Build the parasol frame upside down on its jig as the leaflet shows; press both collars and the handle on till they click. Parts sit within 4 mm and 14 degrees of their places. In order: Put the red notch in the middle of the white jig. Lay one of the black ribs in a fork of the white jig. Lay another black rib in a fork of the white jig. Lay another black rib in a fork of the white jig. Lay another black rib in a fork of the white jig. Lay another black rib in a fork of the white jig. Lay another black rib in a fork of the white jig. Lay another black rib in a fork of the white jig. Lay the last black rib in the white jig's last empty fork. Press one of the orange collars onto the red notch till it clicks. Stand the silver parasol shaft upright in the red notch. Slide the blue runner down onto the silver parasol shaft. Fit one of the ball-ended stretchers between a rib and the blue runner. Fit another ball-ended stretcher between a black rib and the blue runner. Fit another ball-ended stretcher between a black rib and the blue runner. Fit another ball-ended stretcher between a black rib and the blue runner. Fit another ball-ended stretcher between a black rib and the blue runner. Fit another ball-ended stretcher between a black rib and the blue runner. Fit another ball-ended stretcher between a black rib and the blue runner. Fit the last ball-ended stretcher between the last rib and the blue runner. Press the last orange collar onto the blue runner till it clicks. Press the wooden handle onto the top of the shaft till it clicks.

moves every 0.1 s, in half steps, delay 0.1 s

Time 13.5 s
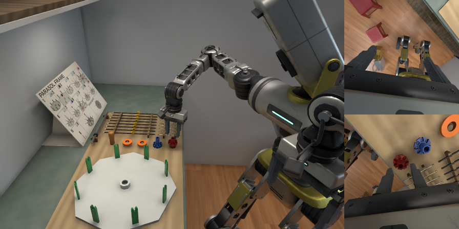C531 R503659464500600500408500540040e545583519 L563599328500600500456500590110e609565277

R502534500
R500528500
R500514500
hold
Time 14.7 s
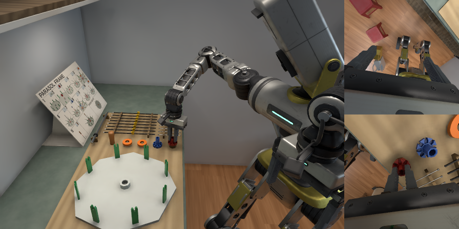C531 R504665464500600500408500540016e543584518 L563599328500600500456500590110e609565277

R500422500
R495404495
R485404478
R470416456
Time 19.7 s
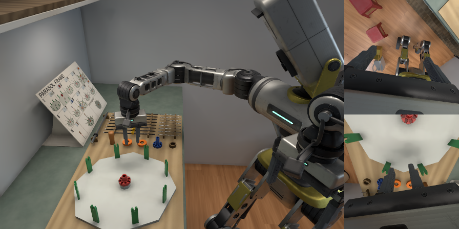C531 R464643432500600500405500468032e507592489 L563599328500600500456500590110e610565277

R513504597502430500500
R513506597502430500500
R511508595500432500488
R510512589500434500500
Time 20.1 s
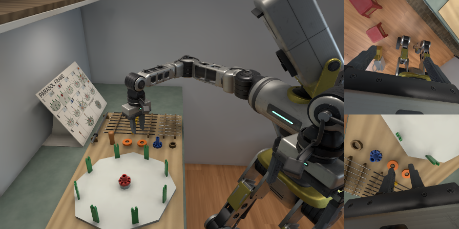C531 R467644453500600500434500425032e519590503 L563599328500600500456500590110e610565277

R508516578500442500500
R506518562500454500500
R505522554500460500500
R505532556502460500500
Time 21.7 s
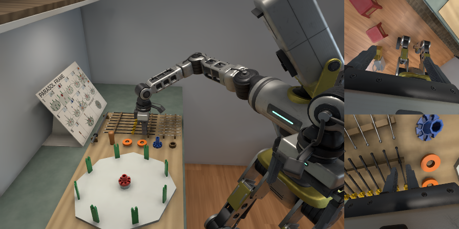C531 R470669480500600500498500400020e530590512 L563599328500600500456500590110e609565277

R500514500
R500504500500500500480
R500500498
hold
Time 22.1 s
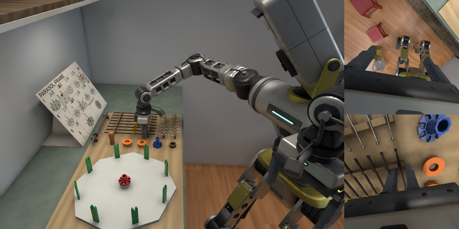C531 R470672480500600500498500400020e529591511 L563599328500600500456500590110e609565277

hold
R500496500
R500474500
R500446500
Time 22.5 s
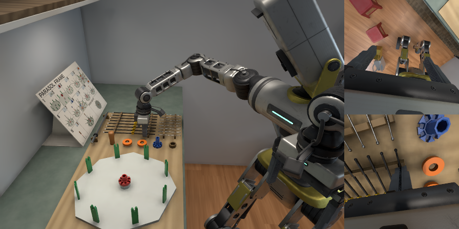C531 R470671480500600500498500400002e529591511 L563599328500600500456500590110e609565277

R500418500
R499402496500506500500
R499402476502522502500
R496416454503540504500
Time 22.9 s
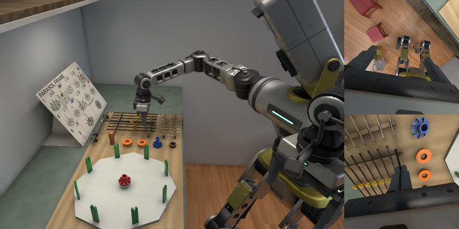C531 R470653479499600500494500400002e533588513 L563599328500600500456500590110e609565277

R493448434503556506500
R494478424505566505500
R494496422505568507500e454508470
R494502422505568507500e451504466
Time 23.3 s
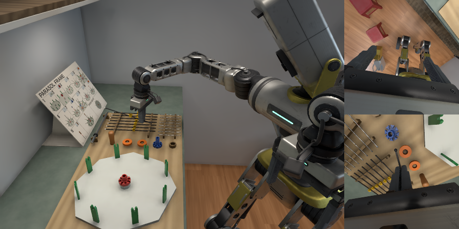C531 R468644465496600504454502411002e527589510 L563599328500600500456500590110e609565277

R496502422505570507500
R496502422505570507500
R496502422507570505500
R496502424506570503500
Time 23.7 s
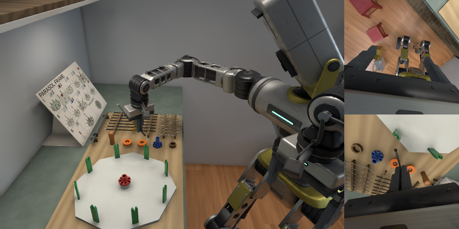C531 R467644448494599511416501446002e516590501 L563599328500600500456500590110e609565277

R498502422508568503500
R498502424508568503500
R498502424508568503500
R500504425508566501500
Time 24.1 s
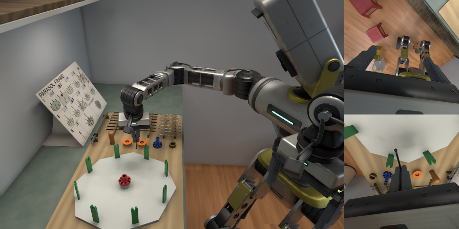C531 R467644432500598519400501494002e505593485 L563599328500600500456500590110e609565277

R499512434506558501500
R499522444506548501500
R499542460504534501500e488514455
R498558472502522502500e494518469
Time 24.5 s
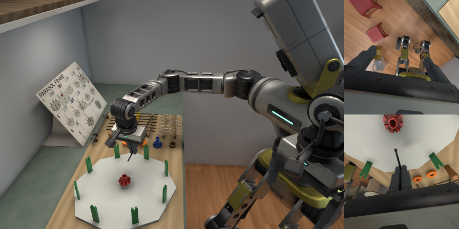C531 R467648418508597523406500533002e498596470 L563599328500600500456500590110e609565277

R498558484500510500500
R499548492
R500528498
hold
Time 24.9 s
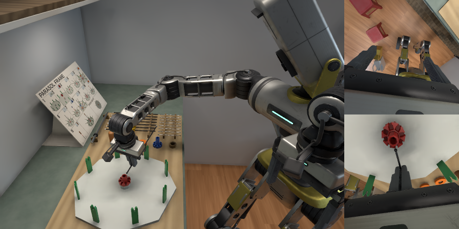C531 R466659415510597523408500540002e498600465 L563599328500600500456500590110e609565277

hold
hold
R498510500
R498518500500502500500
R500522500
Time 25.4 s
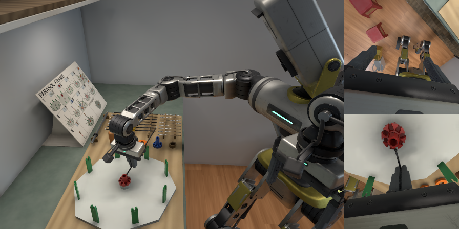C531 R466660415509597522408500539002e498601465 L563599328500600500456500590110e609565277

R500520500
hold
R500504500
hold
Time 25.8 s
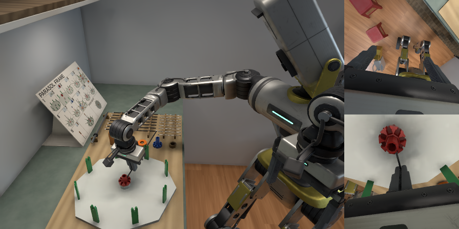C531 R466664415510597522408500540002e498603464 L563599328500600500456500590110e609565277

hold
R500500500500500500518
hold
hold
hold
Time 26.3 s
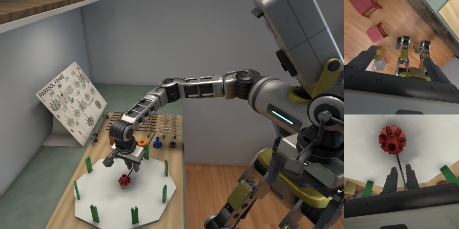C531 R466664415510597522408500540020e498603464 L563599328500600500456500590110e609565277

R500484500
R500458500
R499432510500504500500
R502414530500514500500
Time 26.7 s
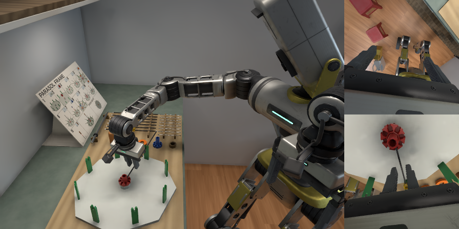C531 R466658415510597522409500541020e498601465 L563599328500600500456500590110e609565277

R504424560498528502500
R504454592498542502500e527474585
R505480612496552503500
R506492618496554503500
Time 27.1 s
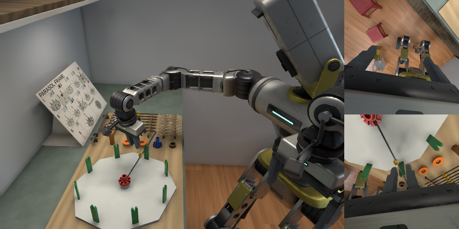C531 R467645427512597519418499557020e501595476 L563599328500600500456500590110e609565277

R508498618496554503500
R506500618496556503500
R506506618498556502500
R505512616499556504500
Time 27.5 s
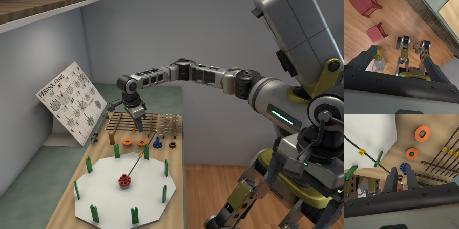C531 R468644456516598509453500588020e512593496 L563599328500600500456500590110e609565277

R507524614499554504500
R507534612499554504500
R506550594501546504500
R505570566501530504500
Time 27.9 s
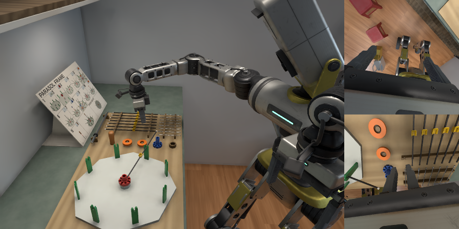C531 R470650480515599501491500600020e525590508 L563599328500600500456500590110e610565277

R503576536500516502500
R500564514
R500540502
R500518500
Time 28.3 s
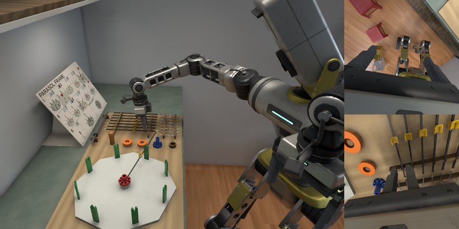C531 R470665487514599500502500600020e528591510 L563599328500600500456500590110e610565277

hold
hold
hold
R500512500
R500526500
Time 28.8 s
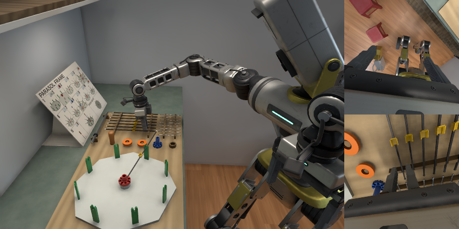C531 R470666487514599500502500600020e528591510 L563599328500600500456500590110e609565277

R500530500
R500524500
R500514500
R500506500500500500480
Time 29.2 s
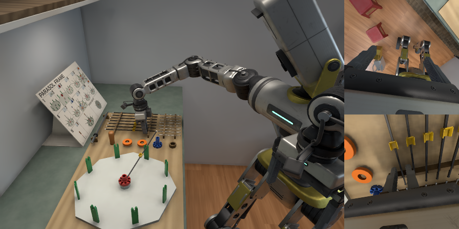C531 R470671487514599500502500600020e527593509 L563599328500600500456500590110e609565277

R500500500
hold
hold
R500496500
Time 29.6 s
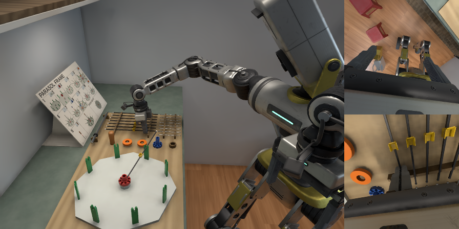C531 R470672487514599500502500600002e527593509 L563599328500600500456500590110e609565277

R500472500
R500440500
R500410498
R497394490
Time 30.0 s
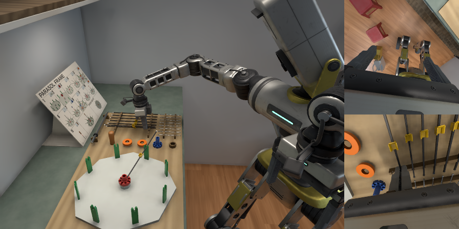C531 R470663487514599500502500600002e528591510 L563599328500600500456500590110e609565277

R489400463500496502500
R479422430499492504500
R471456401499488506500e456508470
R469486385499486508500e444506457
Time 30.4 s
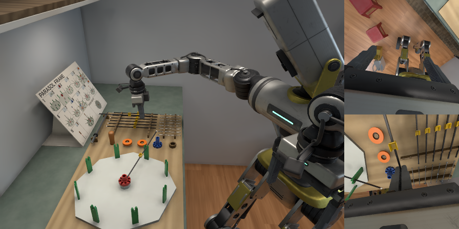C531 R468645479512599500499500600002e527590510 L563599328500600500456500590110e609565277

R466500379499484508500e443510449
R466502379497484508500e442516441
R466502379497486510500
R468504379497486510500
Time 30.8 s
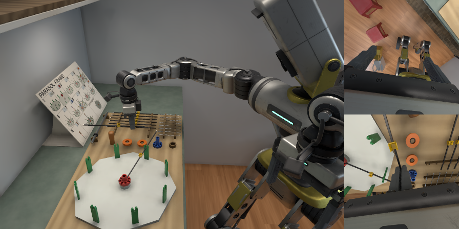C531 R460644451505600500486501599002e514592498 L562599328500600500456500590110e609565277

R468502379497486510500
R466500379497486510500
R466500379499484510500
R468502379499484508500
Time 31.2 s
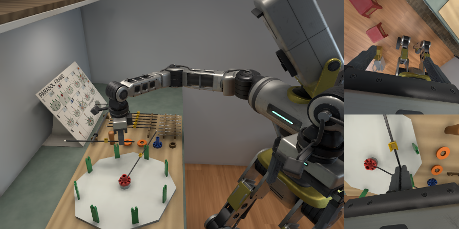C531 R453644425498600499476501597002e503595482 L563599328500600500456500590110e609565277

R468506379497486510500e469498401
R469514385497486510500
R478538412497488508500
R488564443499492506500
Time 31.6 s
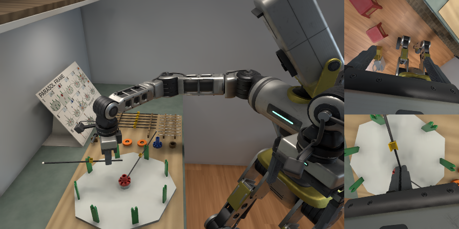C531 R447645403493600498467500594002e496595460 L563599328500600500456500590110e609565277

R495570474
R501556494
R502530502
hold
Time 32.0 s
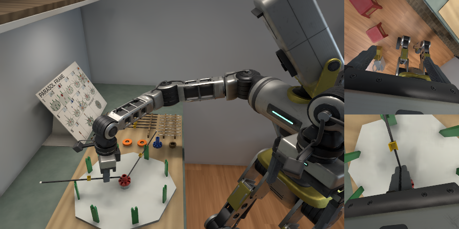C531 R445659395490599497463499593002e496601452 L563599328500600500457500590110e609565277

hold
R500512502
R502520502
R502524500
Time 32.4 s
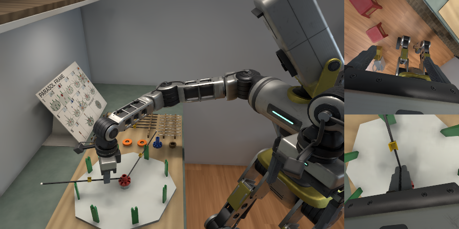C531 R445661395490599497463499593002e496602453 L563599328500600500456500590110e609565277

R500520500
hold
R500504500
hold
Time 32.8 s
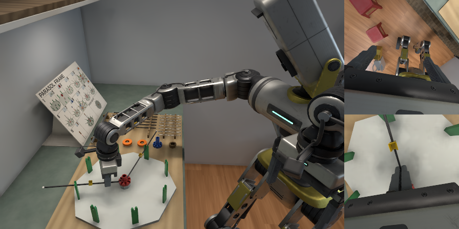C531 R446664395490599497463499593002e497604452 L563599328500600500456500590110e609565277

hold
R500500500500500500518
hold
hold
hold
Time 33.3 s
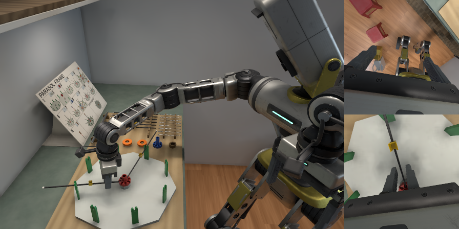C531 R446664395490599497463499593020e497604452 L563599328500600500456500590110e609565277

R500484500
R500458500
R504430512500502500500e494468519
R508414531500504498500e495460535
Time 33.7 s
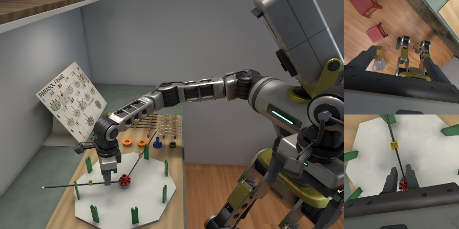C531 R446658395490599497463499593020e497602453 L563599328500600500456500590110e609565277

R518424560501508494500e504464562
R530456591501510492500
R537482612501512492500
R540494620503514492500
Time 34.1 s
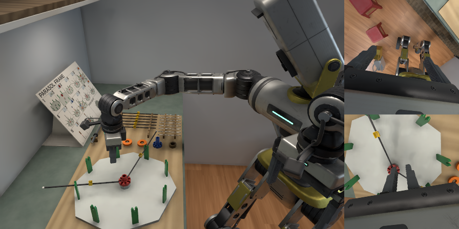C531 R450645410493600498469500595020e497596466 L563599328500600500456500590110e609565277

R542498620503514490500
R540500618503514490500
R540500620503514490500
R540498620503514492500
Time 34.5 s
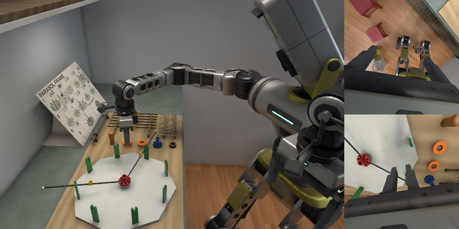C531 R458644433499600499478500598020e506595487 L563599328500600500456500590110e609565277

R536500618503514492500
R532504619503514490500
R526510620501512490500
R520516620501512492500
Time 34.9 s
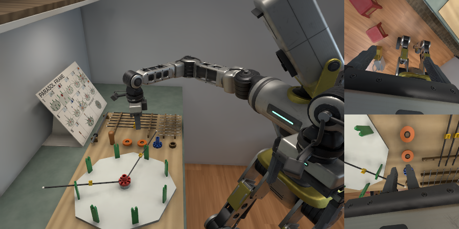C531 R466645462506600501489500599020e519592503 L563599328500600500456500590110e610565277

R514524619501514492500
R510530618501514490500
R507546600501512492500
R507568570501508496500
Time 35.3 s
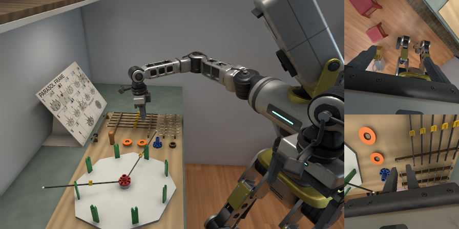C531 R469650487512599500499500600020e529589511 L563599328500600500456500590110e610565277

R503574538
R500564514
R500542502500500500500
hold
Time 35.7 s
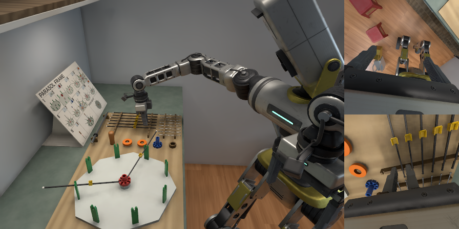C531 R470665494514599500501500600020e530590511 L563599328500600500456500590110e610565277

R500502500
hold
hold
R500514498
R500528498
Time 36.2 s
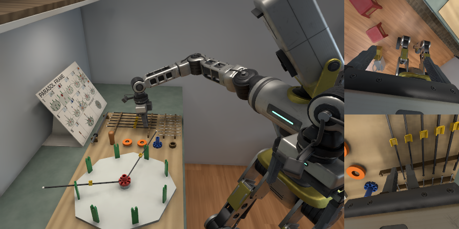C531 R470666494514599500502500600020e529590511 L563599328500600500456500590110e609565277

R500532500
R500526500
R502514500
R502504500500500500480
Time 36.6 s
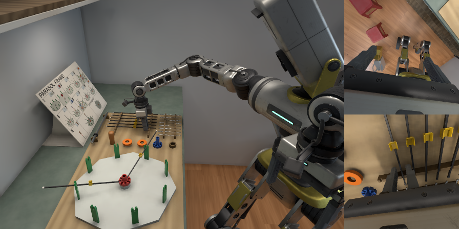C531 R470672494514599500502500600020e528592510 L563599328500600500456500590110e609565277

R500500500
hold
hold
R500496500
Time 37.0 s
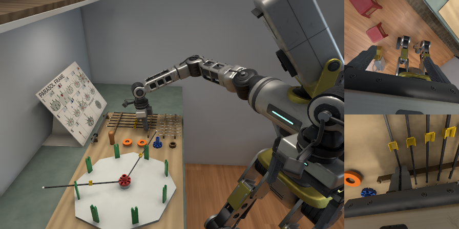C531 R470672494514599500502500600002e528592510 L563599328500600500456500590110e609565277

R500472500
R500444500
R500414500
R497396492500502500500
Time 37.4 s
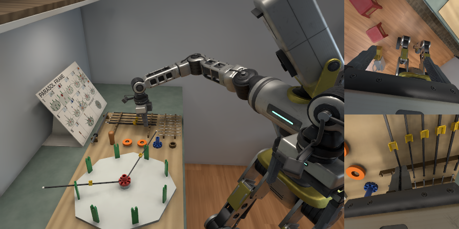C531 R470664494514599500502500600002e529591511 L563599328500600500456500590110e609565277

R490400469500504502500
R482418440501508504500
R472452411503512506500
R467482391503514508500e449512466
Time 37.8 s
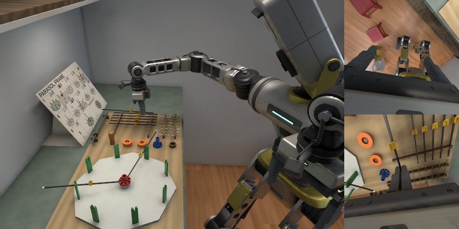C531 R467644485511599500506499600002e530588511 L563599328500600500456500590110e609565277

R466500383501514508500e446510459
R466502383501514510500
R467502385501514510500
R464502384501516510500
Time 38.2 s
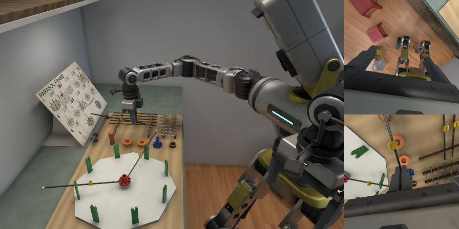C531 R460644460505600501517498599002e518591502 L563599328500600500456500590110e609565277

R464502384501516510500
R467502385501514510500
R467500385501514510500
R467502385501514510500
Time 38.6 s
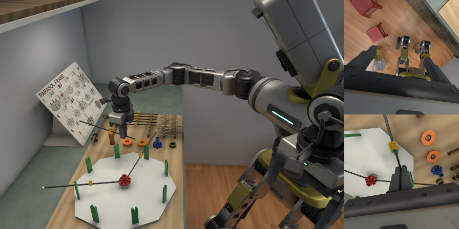C531 R453644436498600502528498596002e506595487 L563599328500600500456500590110e609565277

R467506385501514510500e461498406
R469516391501514510500
R479540416501512508500
R489566447501506506500
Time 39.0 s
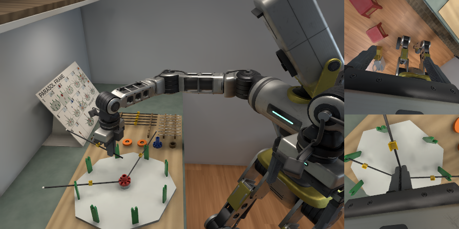C531 R446646412492600504538499592002e498595467 L563599328500600500456500590110e609565277

R497568476
R501552494
R502528500
R502510500
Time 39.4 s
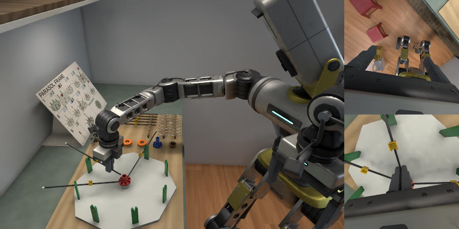C531 R445659407490599505540500592002e497601460 L563599328500600500457500590110e609565277

hold
hold
R500510502
R502520502
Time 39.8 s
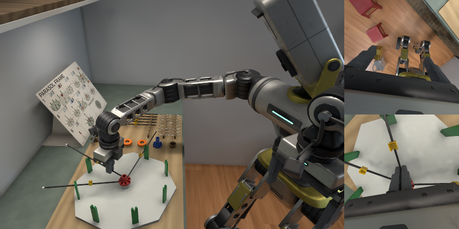C531 R446660407490599504540500592002e497602460 L563599328500600500456500590110e609565277

R502524502
R500520500
R500512500
hold
